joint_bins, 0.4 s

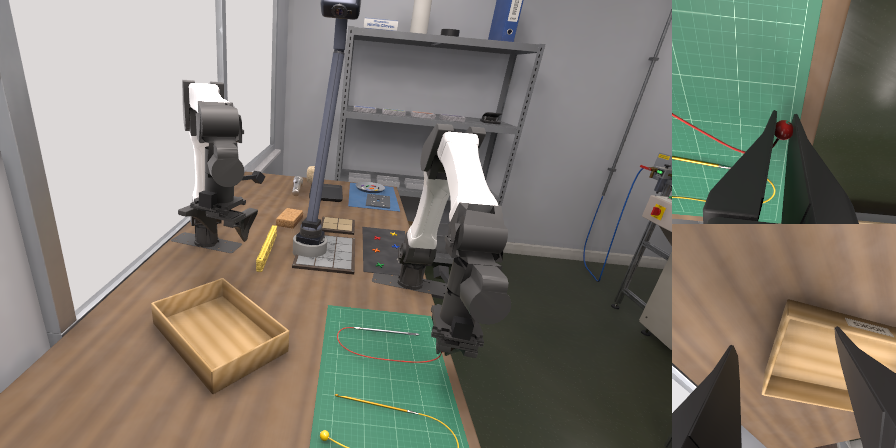R joints 38 7 90 82 93 42, 263 -113 150, 5 -3 -100, 6 100 -2, 75. L joints -13 16 102 58 88 -9, 362 371 47, 8 -2 -100, -8 100 -3, 12. Camera 963 272 511, -90 -19 -38, -24 97 9

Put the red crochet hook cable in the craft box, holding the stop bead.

90 79 174 111 135 90 255 156 66 132 138 132 99 33
